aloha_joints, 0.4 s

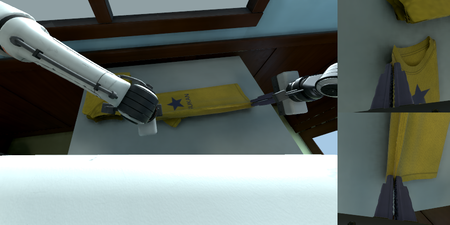R joints 109 84 -125 123 67 -56 -52, 437 -368 815, 39 5 -92, 91 12 40, 4. L joints 104 17 -118 130 64 -76 36, 371 71 817, 39 5 -92, 91 13 39, 4. Torso joints 304. Base. Head 0 60. Camera 137 0 1255, 50 0 -87, 0 -100 0
[1.813, 0.295, -2.060, 2.263, 1.118, -1.320, 0.630, 0.03, 1.899, 1.467, -2.187, 2.147, 1.178, -0.978, -0.906, 0.03, 0.304, 0.000, 0.000, 0.000, -0.002, 1.050]

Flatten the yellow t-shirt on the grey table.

[1.765, 0.235, -2.086, 2.300, 1.048, -1.371, 0.743, 0.03, 1.856, 1.549, -2.209, 2.209, 1.078, -0.934, -0.885, 0.01, 0.304, 0.000, 0.000, 0.000, -0.002, 1.049]
